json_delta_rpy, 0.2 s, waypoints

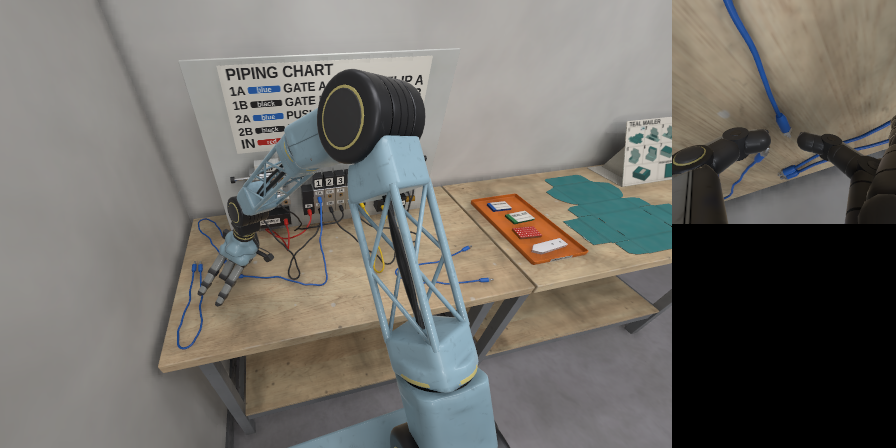R 701 317 34, 13 30 -95, -78 62 8, 29, tips 0 -27 158, 30 125 157, 0 25 160, -30 125 157. Base. Head -16 40. Camera 22 180 749, 74 -21 -64, -28 -96 0

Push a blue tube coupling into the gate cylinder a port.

{"arm": {"position": {"x": -1.5, "y": -0.7, "z": -16.7}, "rotation": {"roll": 2.3, "pitch": -1.9, "yaw": 0.4}, "thumb": {"thumb_x": 0.0, "thumb_y": -0.3, "thumb_z": 0.1}, "index": {"index_x": 0.0, "index_y": 0.3, "index_z": -0.5}, "middle": {"middle_x": 0.0, "middle_y": 0.1, "middle_z": -0.1}, "ring": {"ring_x": 0.0, "ring_y": -0.3, "ring_z": 0.0}}}
